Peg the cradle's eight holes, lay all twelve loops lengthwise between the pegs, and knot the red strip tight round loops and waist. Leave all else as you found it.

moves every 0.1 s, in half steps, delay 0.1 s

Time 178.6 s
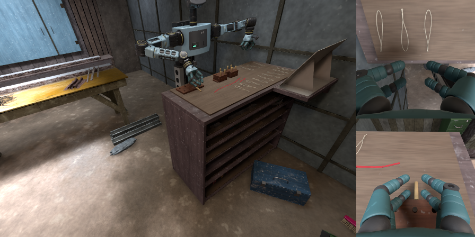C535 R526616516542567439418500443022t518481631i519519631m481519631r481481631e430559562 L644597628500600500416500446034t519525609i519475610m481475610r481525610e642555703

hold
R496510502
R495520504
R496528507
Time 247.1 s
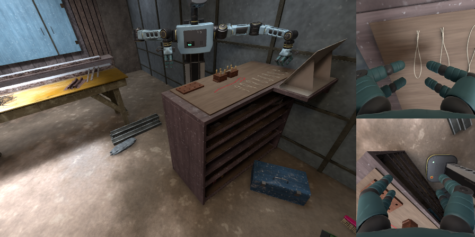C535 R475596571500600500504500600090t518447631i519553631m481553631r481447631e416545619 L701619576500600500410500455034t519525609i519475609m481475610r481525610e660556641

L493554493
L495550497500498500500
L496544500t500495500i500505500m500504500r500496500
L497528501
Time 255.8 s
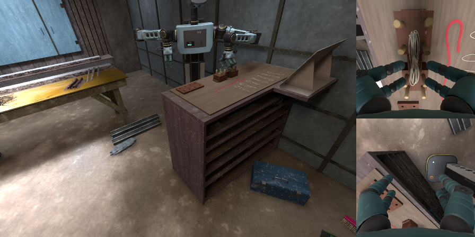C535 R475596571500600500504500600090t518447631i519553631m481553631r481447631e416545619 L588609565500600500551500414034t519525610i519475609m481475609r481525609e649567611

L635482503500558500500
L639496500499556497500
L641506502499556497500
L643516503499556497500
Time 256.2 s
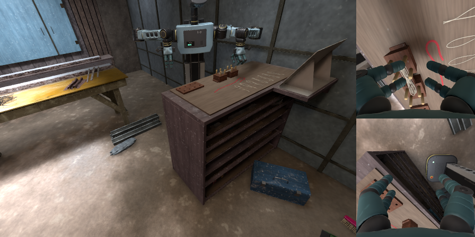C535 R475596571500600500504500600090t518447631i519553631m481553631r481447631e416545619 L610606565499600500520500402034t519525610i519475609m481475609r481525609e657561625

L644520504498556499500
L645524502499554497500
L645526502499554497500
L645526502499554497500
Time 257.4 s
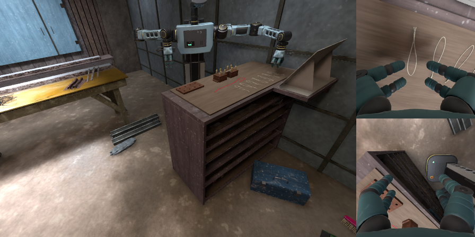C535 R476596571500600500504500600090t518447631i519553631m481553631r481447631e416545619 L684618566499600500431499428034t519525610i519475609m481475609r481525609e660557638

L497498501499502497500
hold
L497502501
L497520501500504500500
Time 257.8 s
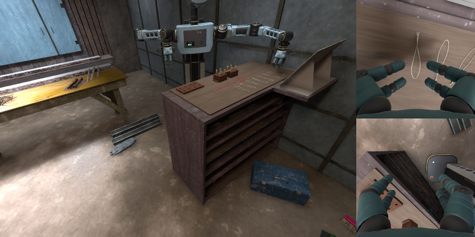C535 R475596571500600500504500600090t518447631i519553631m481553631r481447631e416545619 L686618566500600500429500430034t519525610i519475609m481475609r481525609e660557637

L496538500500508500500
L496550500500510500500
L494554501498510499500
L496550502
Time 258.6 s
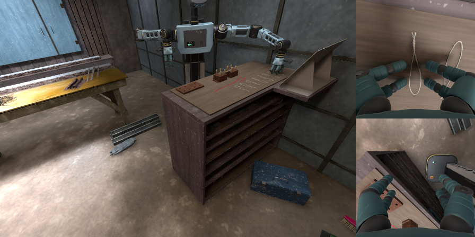C535 R475596571500600500504500600090t518447631i519553631m481553631r481447631e416545619 L685632565500600500424500435028t519523609i519478609m481478609r481522609e659560635

Lt500495500i500505500m500505500r500495500
L499502502t500495500i500505500m500505500r500495500
Lt500495500i500505500m500505500r500495500
Lt500495500i500505500m500505500r500495500
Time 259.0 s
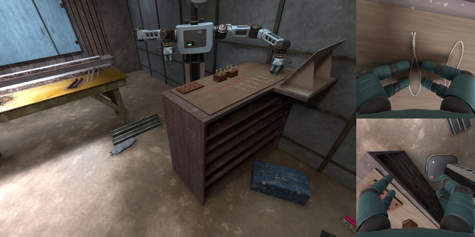C535 R475596571500600500504500600090t518447631i519553631m481553631r481447631e416545619 L685632565500600500424500435017t519517609i519483609m481483609r481517609e659560635

Lt500495500i500505500m500505500r500495500
Lt500495500i500505500m500504500r500495500
Lt500495500i500505500m500504500r500496500
Lt500495501i500504501m500504501r500496501
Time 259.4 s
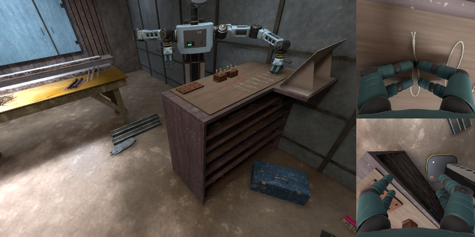C535 R475596571500600500504500600090t518447631i519553631m481553631r481447631e416545619 L685632565500600500424500435005t519511609i519489609m481489608r481511608e659560635

Lt500496501i500504501m500504501r500496501
Lt500495501i500504501m500504501r500496501
Lt500495500i500505500m500505500r500495500
Lt500495500i500505500m500505500r500495500
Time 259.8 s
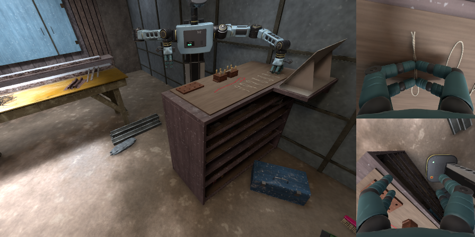C535 R475596571500600500504500600090t518447631i519553631m481553631r481447631e416545619 L685632565500600499424500435000t519505610i519493610m481493609r481507609e659560636

Li500506499m500506499r500494499
Lm500506499
Lt500495496i500506495m500506495r500494495
Lt500490490i500514487m500514487r500486487
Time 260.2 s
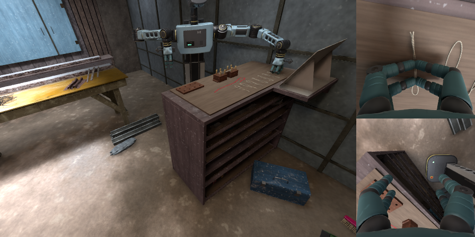C535 R475596571500600500504500600090t518447631i519553631m481553631r481447631e416545619 L685631565500600499424500435000t519504612i519493612m481494611r481506611e659560636

Lt500485485i500520479m500520479r500480479
Lt500485485i500522478m500521478r500479478
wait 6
L497496501
L494466501
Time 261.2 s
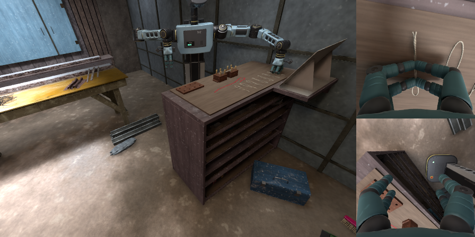C535 R475596571500600500504500600090t518447631i519553631m481553631r481447631e416545619 L685632565500600500424500435000t519503610i519494610m481495610r481505610e659560635

L483432501500496500500
L448416503500476500500
L408424503500454500500
L372440504502436501500
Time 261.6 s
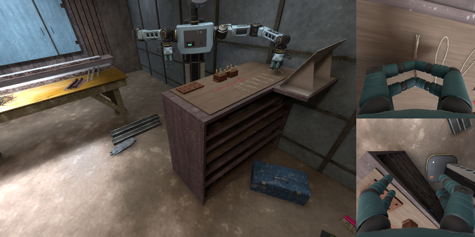C535 R476596571500600500504500600090t518447631i519553631m481553631r481447631e416545619 L680622565500600499429500429000t519503610i519494610m481495610r481505610e660557638

L353450504502428501500
L345454502501424503500
L342456502501424503500
L344454503501424503500
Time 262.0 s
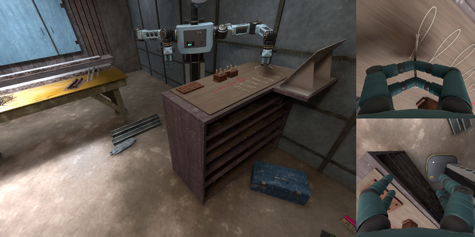C535 R475596571500600500504500600090t518447631i519553631m481553631r481447631e416545619 L656613565501600499465500406000t519503610i519494610m481495610r481505610e660554642

L343456505501424503500
L341460504501422503500
Re499500502 L342466502501424503500e487526430
L352478501501438503500
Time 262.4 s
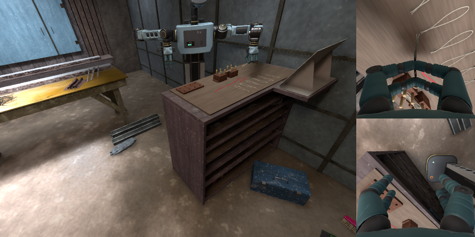C535 R475596571500600500504500600090t518447631i519553631m481553631r481447631e416545619 L629606565501600499510499401000t519503610i519494610m481495610r481505610e660556637

L361490502502452501500
L370502503502462501500
L370510503501466503500
L373514503499468502500
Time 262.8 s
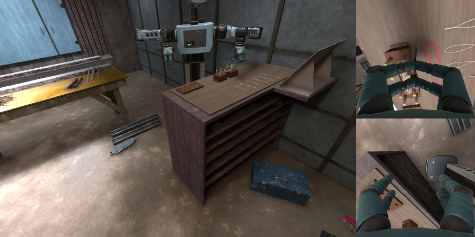C535 R475596571500600500504500600090t518447631i519553631m481553631r481447631e416545619 L605604565501600500539500408000t519503610i519494610m481495610r481505610e656561623

L380514502499470502500
L417510504
L457504504501490503500
hold
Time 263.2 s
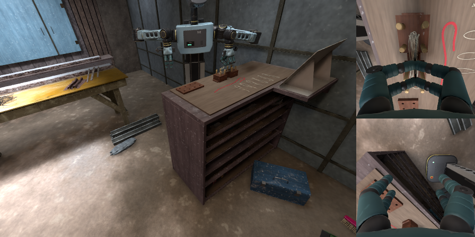C535 R475596571500600500504500600090t518447631i519553631m481553631r481447631e416545619 L586607565501600500553499415000t519503610i519494610m481495610r481505610e648567609

hold
L502500501500500500500
hold
hold
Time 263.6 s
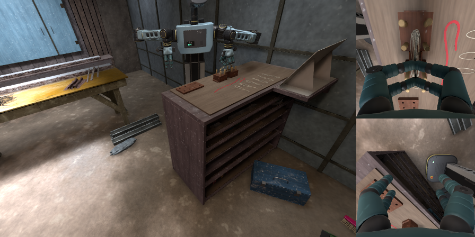C535 R475596571500600500504500600090t518447631i519553631m481553631r481447631e416545619 L586607565500600500554500416000t519503610i519494610m481495610r481505610e647567608

L501498503
L501504503
L502516504
L502530504
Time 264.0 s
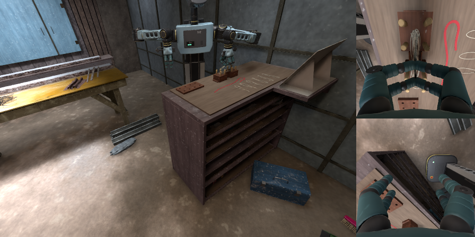C535 R475596571500600500504500600090t518447631i519553631m481553631r481447631e416545619 L586607565500600500554500416000t519503610i519494610m481495610r481505610e647567608

L503538502
L503538502
L503538502
L502532504t500488488i500519481m500518481r500482481
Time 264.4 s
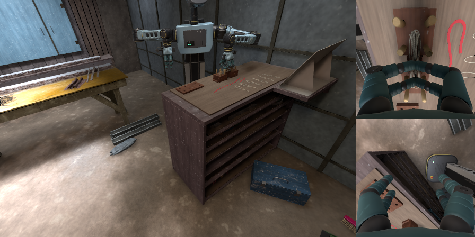C535 R475596571500600500504500600090t518447631i519553631m481553631r481447631e416545619 L586614565500600500554500416000t519503610i519494610m481495610r481505610e648569610

L501520503t500499495i500507491m500506491r500494491
Lt500511499i500489499m500488499r500512499e502498501
Lt500519500i500481500m500480500r500520500
Lt500517502i500481502m500481502r500519502
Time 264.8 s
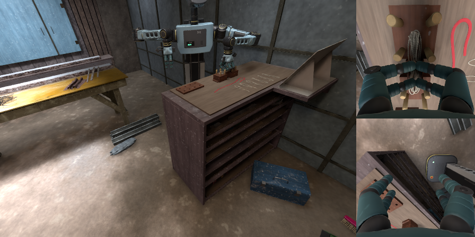C535 R475596571500600500504500600090t518447631i519553631m481553631r481447631e416545619 L587617566500600500554500416003t519509608i519490608m481491608r481509608e648570610

Lt500512501i500488501
hold
Lm500498500
hold
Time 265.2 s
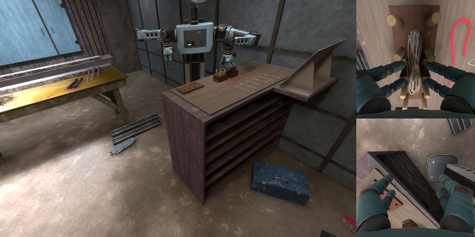C535 R475596571500600500504500600090t518447631i519553631m481553631r481447631e416545619 L587617566500600500554500416034t519525610i519475609m481475610r481525610e648569610

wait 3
L501484503
L501454503
L522436499500510500500
L561440494500528500500
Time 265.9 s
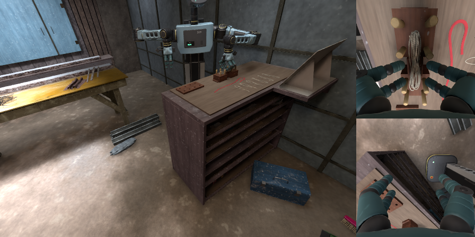C535 R475596571500600500504500600090t518447631i519553631m481553631r481447631e416545619 L587613566500600500553500415034t519525610i519475609m481475610r481525610e648569610

L602460489500544500500
L626476487500554500500
L635488488500560500500
L637502489498566499500
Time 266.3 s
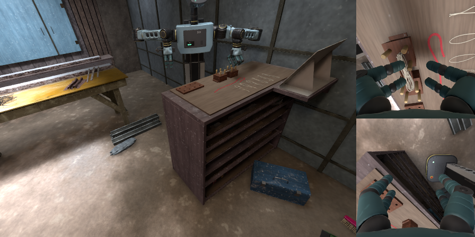C535 R475596571500600500504500600090t518447631i519553631m481553631r481447631e415545619 L604606563500600500530500405034t519525610i519475609m481475610r481525610e653563618

L638514488498570499500
L640524489498572499500
L641528490499574497500
L641530490499574497500
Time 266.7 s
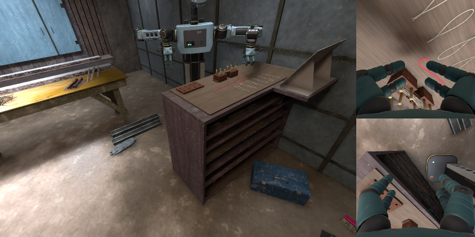C535 R475596571500600500504500600090t518447631i519553631m481553631r481447631e415545619 L628608561499600500488500401034t519525610i519475609m481475610r481525610e658559630

L641532490499574497500
L641532487498572499500
L642532488498572499500
L642530488497572498500
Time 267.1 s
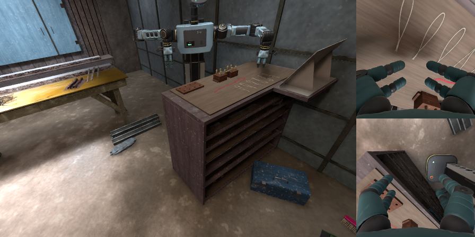C535 R475596571500600500504500600090t518447631i519553631m481553631r481447631e416545619 L653614559499600501447500415034t519525610i519475609m481475610r481525610e659558635

L619526492498562496500
L573518497498540496500
hold
hold
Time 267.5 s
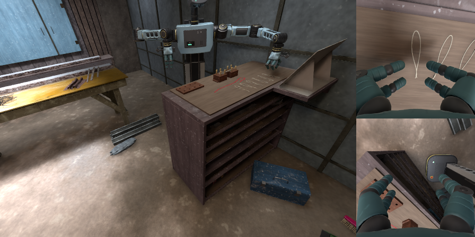C535 R476596571500600500504500600090t518447631i519553631m481553631r481447631e416545619 L672618557499600500422499437034t519525610i519475609m481475610r481525610e659559633

hold
hold
hold
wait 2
L496496502
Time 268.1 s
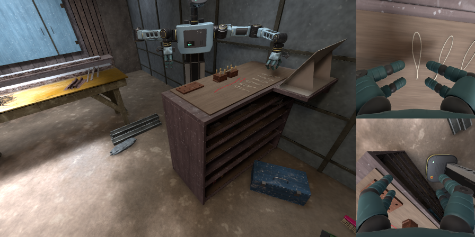C535 R475596571500600500504500600090t518447631i519553631m481553631r481447631e416545619 L672618557500600500422500438034t519525610i519475609m481475610r481525610e659559633

hold
hold
hold
L496520500500498500500
L494540498500494500500
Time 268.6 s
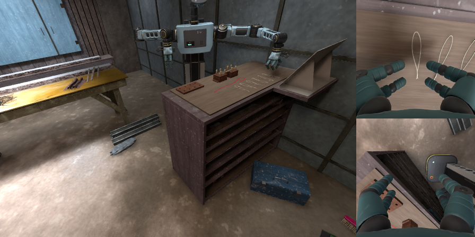C535 R475596571500600500504500600090t518447631i519553631m481553631r481447631e416545619 L672618557500600500422500438034t519525610i519475609m481475610r481525610e659559633

L492554497
L494554498500494500500
L496550500
L496544502t500495500i500505500m500504500r500496500
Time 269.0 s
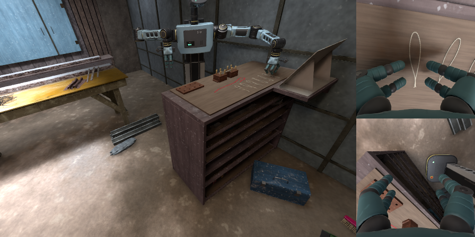C535 R475596571500600500504500600090t518447631i519553631m481553631r481447631e416545619 L671627556500600500424500435034t519525610i519475609m481475610r481525610e658561632

L498528503
Lt500495500m500504500r500496500
Lt500495500i500505500m500505500r500495500
Lt500495500i500505500m500505500r500495500
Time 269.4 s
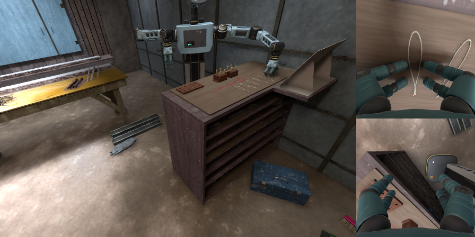C535 R475596571500600500504500600090t518447631i519553631m481553631r481447631e416545619 L670632557500600500424500435024t519520609i519479609m481478609r481522609e658562631

Lt500495500i500505500m500505500r500495500
Lt500495500i500505500m500505500r500495500
Lt500495500i500505500m500505500r500495500
Lt500495500i500505500m500505500r500495500
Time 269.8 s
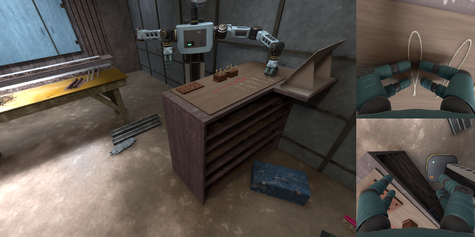C535 R475596571500600500504500600090t518447631i519553631m481553631r481447631e416545619 L670632556500600500424500435012t519513609i519485609m481484609r481516609e658562631

Lt500495500i500505500m500505500r500495500
Lt500495500i500505500m500505500r500495500
L499500502t500495500i500504500m500504500r500495500
Lt500495501i500504501m500504501r500496501
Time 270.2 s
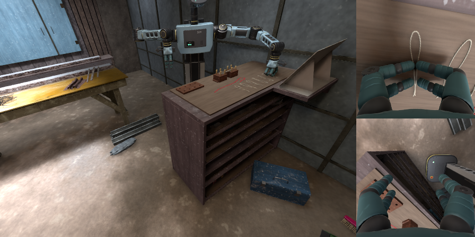C535 R475596571500600500504500600090t518447631i519553631m481553631r481447631e416545619 L670632557500600500424500435000t519507609i519491608m481490608r481510608e658562631

Lt500496501i500504501m500504501r500496501
Lt500495500i500505500m500505500r500495500
Lm500505500r500495500
Li500506499m500506499r500494499
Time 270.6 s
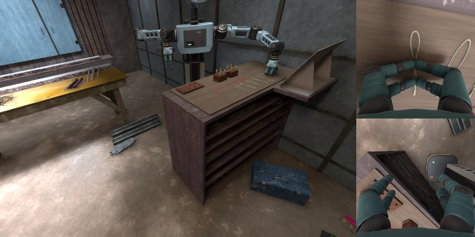C535 R475596571500600500504500600090t518447631i519553631m481553631r481447631e416545619 L670632556500600499424500435000t519504610i519492610m481494610r481506610e658562631

Lm500506499
Li500507498
Lt500493494i500510492m500510492r500490492
Lt500488489i500517484m500517484r500483484
Lt500484484i500522476m500521476r500478476
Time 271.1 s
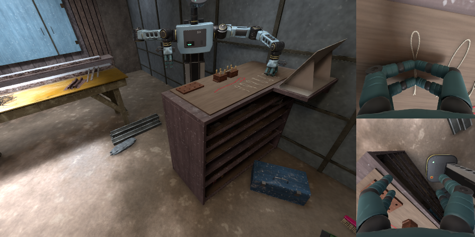C535 R475596571500600500504500600090t518447631i519553631m481553631r481447631e416545619 L670631557500600500424500435000t519504611i519493611m481495611r481505611e658562631

Li500521478
Lm500520478r500479478
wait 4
L499496502
L496468502
L489436502500496500500
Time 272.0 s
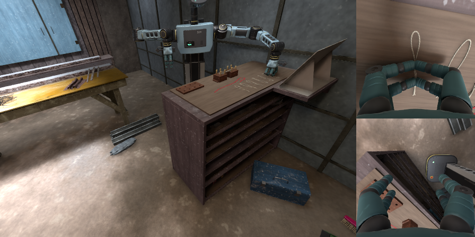C535 R475596571500600500504500600090t518447631i519553631m481553631r481447631e416545619 L670632557500600500424500435000t519503610i519494610m481495610r481505610e658562631

L461420506500478500500
L430424510500456500500
L399436514500436500500
L382444515500424500500
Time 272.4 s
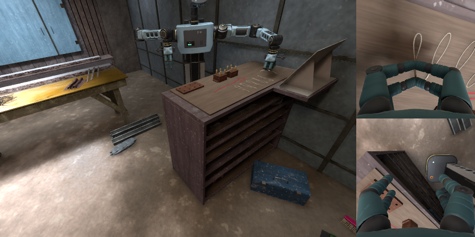C535 R475596571500600500504500600090t518447631i519553631m481553631r481447631e416545619 L663619557500600499435500424000t519503610i519494610m481495610r481505610e659559634

L372450516502418501500
L367452515502416501500
L366452517501416503500
L366454517501416503500
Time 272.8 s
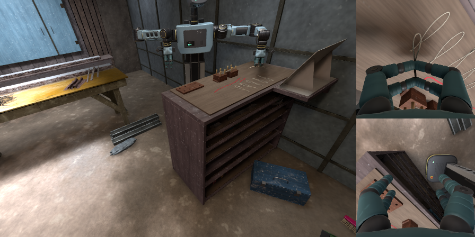C535 R475596571500600500504500600090t518447631i519553631m481553631r481447631e416545619 L641610560501600499479500402000t519503610i519494610m481495610r481505610e659558635

L367460515501420503500e490510456
L370470515502428501500e486512447
L375484514502444501500
L382496515502458501500
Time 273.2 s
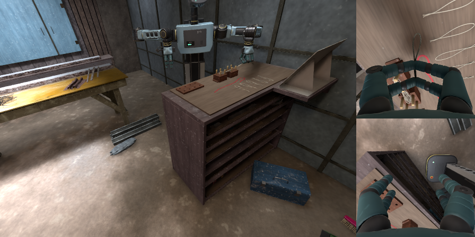C535 R475596571500600500504500600090t518447631i519553631m481553631r481447631e416545619 L619604562501600499525499403000t519503610i519494610m481495610r481505610e658559628

L384506514501466503500
L386510516501470503500
L386512516501472503500
L393512515499474502500
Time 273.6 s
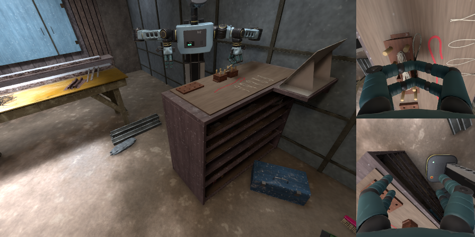C535 R475596571500600500504500600090t518447631i519553631m481553631r481447631e416545619 L598605564501600500545500410000t519503610i519494610m481495610r481505610e653563618

L425508510499482502500
L461504506
hold
hold
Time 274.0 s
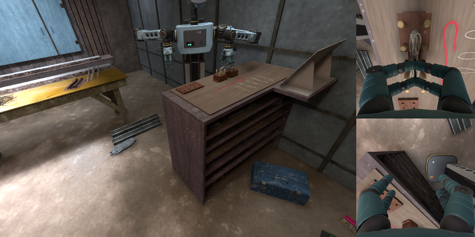C535 R475596571500600500504500600090t518447631i519553631m481553631r481447631e416545619 L586607565500600500553499415000t519503610i519494610m481495610r481505610e648566609

hold
hold
hold
L502500501
L503500502
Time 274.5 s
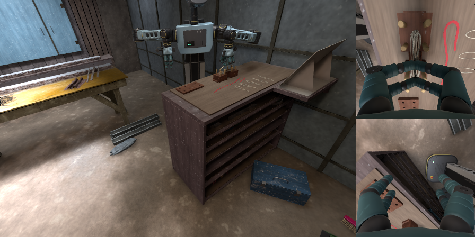C535 R475596571500600500504500600090t518447631i519553631m481553631r481447631e416545619 L586607565500600500553500415000t519503610i519494610m481495610r481505610e648566609

hold
hold
hold
hold
L499512502
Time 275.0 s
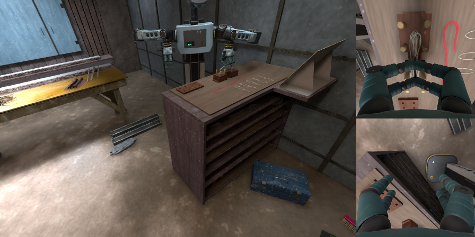C535 R475596571500600500504500600090t518447631i519553631m481553631r481447631e416545619 L587607565500600500553500415000t519503610i519494610m481495610r481505610e648566609

L499526502
L499536502
L499538502
L498538503
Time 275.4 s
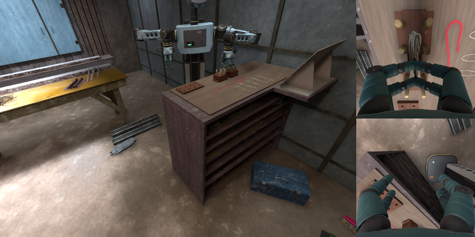C535 R475596571500600500504500600090t518447631i519553631m481553631r481447631e416545619 L586611565500600500553500415000t519503610i519494610m481495610r481505610e648568610

L498536503t500486486i500520479m500520479r500480479
L498524503t500493491i500513486m500512486r500488486
Lt500509498i500496496m500495496r500505496
Lt500519500i500483500m500481500r500519500
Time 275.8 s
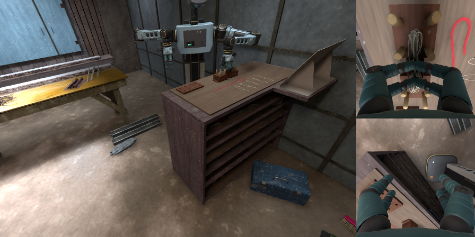C535 R475596571500600500504500600090t518447631i519553631m481553631r481447631e416545619 L586617565500600500553500415000t519504609i519494609m481495609r481505609e648569610

Lt500518501i500480501m500479501r500521501
Lt500514501i500485502m500484502r500516502
hold
Lm500498500r500502500
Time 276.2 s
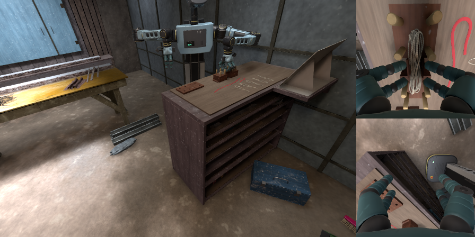C535 R475596571500600500504500600090t518447631i519553631m481553631r481447631e416545619 L586617566500600500553500415031t519524609i519476609m481476609r481524609e648570610

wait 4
L502494501
L502468501
L507440500500502500500
L541436491500520500500
